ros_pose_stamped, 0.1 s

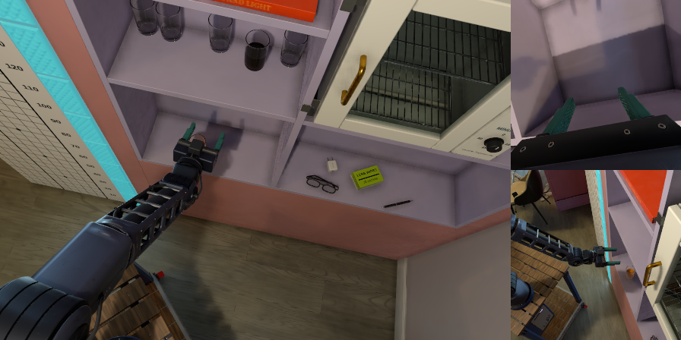R 685 326 1151, 74 60 -29, -63 78 0, 78. Camera 430 -131 2126, 29 27 -92, 82 -56 10
pose: {position: {x: 0.6851, y: 0.3258, z: 1.1514}, orientation: {x: -0.269, y: 0.756, z: 0.199, w: 0.563}}
gripper: {position: 0.0783}

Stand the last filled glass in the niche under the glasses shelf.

pose: {position: {x: 0.6926, y: 0.3099, z: 1.2142}, orientation: {x: -0.265, y: 0.757, z: 0.195, w: 0.564}}
